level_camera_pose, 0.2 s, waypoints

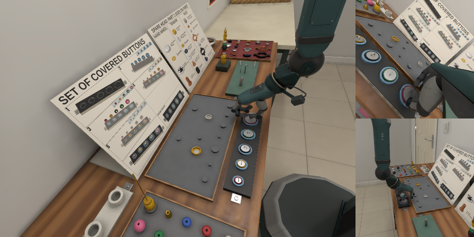R 189 452 457, 0 100 0, -95 0 31, 4, tips 18 33 104, 18 62 108, 6 43 74. Camera 474, -8 68 73, 99 12 0
R547613364500600500405500531004t500500500i500500500m500500500

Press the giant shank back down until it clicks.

R546613364500600500405500531011t500493508
